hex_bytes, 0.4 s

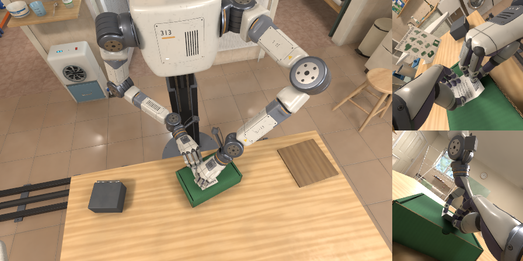R -17 864 418, 35 70 -62, 33 -71 -62, 0, tips 15 40 124, 21 53 125, 4 53 125, -12 52 121, -27 51 109. L 10 873 364, 0 100 0, 89 0 46, 37, tips 15 -21 124, 21 -72 126, 4 -72 125, -13 -73 122, -28 -75 109. Base. Camera 1762, -3 82 56, 100 4 0

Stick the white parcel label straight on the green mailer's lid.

7FE8227C6800800800C837F574F7FC8018867FA80089A8027FF8967F98028B67FF8008008008008008009EA7FF7F27FD8008008007F47FC802800800800800800800800800800
